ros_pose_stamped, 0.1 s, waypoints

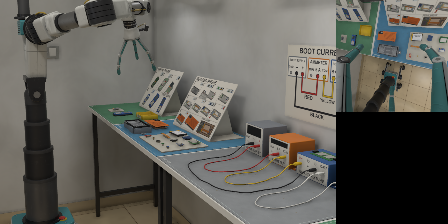R 461 -174 348, 24 29 -93, -34 -87 -36, 175, tips 0 -96 200, 83 48 200, -83 48 200. Base. Camera -232 -2102 518, 40 90 -19, 91 -41 0
pose: {position: {x: 0.4611, y: -0.1737, z: 0.3480}, orientation: {x: -0.962, y: 0.193, z: -0.091, w: 0.169}}
gripper: {position: 0.1749}
thumb: {thumb_x: 0.0000, thumb_y: -0.0962, thumb_z: 0.1996}
index: {index_x: 0.0833, index_y: 0.0480, index_z: 0.1996}
middle: {middle_x: -0.0832, middle_y: 0.0480, middle_z: 0.1996}
base: {forward: 0.0000, left: 0.0000, turn_left: 0.000}

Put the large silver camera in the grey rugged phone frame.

pose: {position: {x: 0.4747, y: -0.2032, z: 0.3483}, orientation: {x: -0.970, y: 0.170, z: -0.138, w: 0.108}}
index: {index_x: 0.0832, index_y: 0.0479, index_z: 0.1996}
middle: {middle_x: -0.0832, middle_y: 0.0479, middle_z: 0.1996}
base: {forward: 0.0001, left: 0.0001, turn_left: 0.000}
